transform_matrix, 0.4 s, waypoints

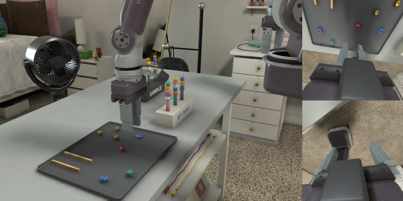R 313 -270 997, 0 0 -100, 0 -100 0, 94. L 371 390 884, -1 -1 -100, 31 -95 0, 28. Base. Camera -163 826 1206, 68 -65 -35, -69 -72 -1
right matrix: 1.000 0.000 -0.002 0.313 0.000 -1.000 0.002 -0.270 -0.002 -0.002 -1.000 0.997; gripper: 0.094
left matrix: 0.951 0.308 -0.008 0.371 0.308 -0.951 -0.008 0.390 -0.010 0.005 -1.000 0.884; gripper: 0.028
base: 0.000 0.000 0.000

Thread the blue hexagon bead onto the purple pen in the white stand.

right matrix: 1.000 0.000 -0.003 0.313 0.000 -1.000 0.001 -0.269 -0.003 -0.001 -1.000 0.997
left matrix: 0.951 0.309 -0.003 0.331 0.309 -0.951 -0.002 0.511 -0.004 0.001 -1.000 0.823
